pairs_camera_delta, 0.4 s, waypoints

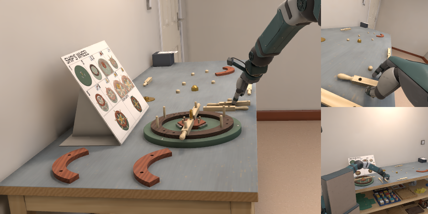R 273 -25 1587, -36 86 35, 29 -26 92, 20, tips 15 23 124, 15 71 125, 7 44 74. Base. Camera 417, -7 -97 -25

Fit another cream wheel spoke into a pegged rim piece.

position x=+1 y=+6 z=+2 rotation rx=+0.1 ry=+0.0 rz=+0.1 thumb thumb_x=+0 thumb_y=+0 thumb_z=+0 index index_x=-1 index_y=+0 index_z=+0 middle middle_x=+0 middle_y=+0 middle_z=+0 | base forward=+0 left=+0 turn_left=+0.0
